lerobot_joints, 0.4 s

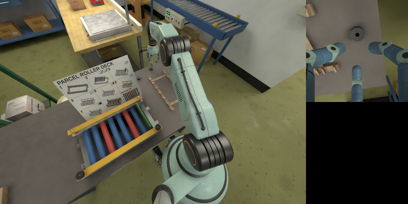R joints 16 55 44 3 73 28, 638 -184 79, 0 0 -100, 72 -69 0, 42, tips 0 -29 146, 26 14 146, -25 14 147. Torso joints 264. Base. Head -31 60. Camera 30 176 645, 43 -26 -87, -51 -86 0
{"j1.pos": 15.9, "j2.pos": 54.8, "j3.pos": 43.9, "j4.pos": 2.6, "j5.pos": 73.2, "j6.pos": 27.5, "grip.pos": 29, "thumb_x.pos": 0.0, "thumb_y.pos": -28.5, "thumb_z.pos": 146.4, "index_x.pos": 25.5, "index_y.pos": 14.0, "index_z.pos": 146.3, "middle_x.pos": -25.1, "middle_y.pos": 14.4, "middle_z.pos": 146.7, "t1.pos": 263.6, "forward.pos": 0.0, "left.pos": 0.0, "turn_left.pos": 0.0, "pan.pos": -30.9, "tilt.pos": 60.1}

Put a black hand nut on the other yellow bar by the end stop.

{"j1.pos": 14.7, "j2.pos": 57.6, "j3.pos": 45.5, "j4.pos": 2.5, "j5.pos": 68.8, "j6.pos": 28.6, "grip.pos": 29, "thumb_x.pos": 0.0, "thumb_y.pos": -29.3, "thumb_z.pos": 145.8, "index_x.pos": 25.7, "index_y.pos": 13.5, "index_z.pos": 146.5, "middle_x.pos": -25.3, "middle_y.pos": 14.4, "middle_z.pos": 146.7, "t1.pos": 263.5, "forward.pos": 0.0, "left.pos": 0.0, "turn_left.pos": 0.0, "pan.pos": -30.8, "tilt.pos": 60.1}
